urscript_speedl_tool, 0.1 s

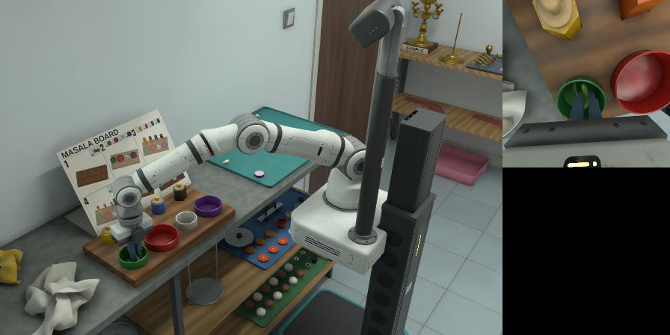R -332 996 1146, 0 100 0, 76 0 65, 7. Base. Camera 1043, 0 52 86, 100 -1 0

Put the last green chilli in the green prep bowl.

speedl(in_tool([0.000, 0.000, 0.021, 0.00, 0.00, 0.00]), a=5)
rq_move(237)
set_base([0.000, 0.000, 0.00])
